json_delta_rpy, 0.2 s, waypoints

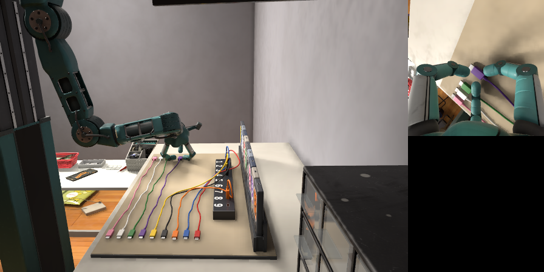R 380 256 22, -8 45 -89, 15 -88 -46, 29, tips 0 -21 136, 20 12 137, -20 12 137. Base. Camera 759 -858 436, -23 93 -27, 97 24 -3

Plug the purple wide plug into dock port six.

{"arm": {"position": {"x": 0.0, "y": 0.0, "z": -7.7}, "rotation": {"roll": -0.3, "pitch": -0.2, "yaw": 0.0}, "grip": 0.19, "thumb": {"thumb_x": 0.0, "thumb_y": -0.7, "thumb_z": 0.5}, "index": {"index_x": -0.5, "index_y": -0.6, "index_z": -0.1}, "middle": {"middle_x": 0.7, "middle_y": -0.4, "middle_z": -0.1}}, "base": {"forward": -0.1, "left": 0.0, "turn_left": 0.0}}
